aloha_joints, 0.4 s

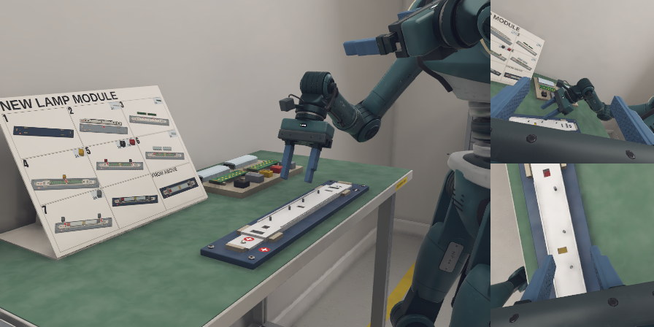R joints 31 12 -50 108 -145 91 0, 414 31 935, 22 37 -90, 86 -51 0, 48. L joints -7 30 53 134 -61 84 -11, 311 284 1226, 53 -84 -7, -77 -51 38, 110. Torso joints 486. Base. Camera 484 1054 1197, 4 -97 -23, -100 -4 0
[-0.131, 0.528, 0.918, 2.337, -1.063, 1.459, -0.186, 1.00, 0.547, 0.213, -0.872, 1.878, -2.536, 1.582, 0.007, 0.43, 0.486, 0.000, 0.000, 0.000]

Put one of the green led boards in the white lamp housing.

[-0.130, 0.528, 0.918, 2.337, -1.063, 1.459, -0.186, 1.00, 0.587, 0.376, -0.742, 1.813, -2.362, 1.527, -0.159, 0.43, 0.486, 0.000, 0.000, 0.000]
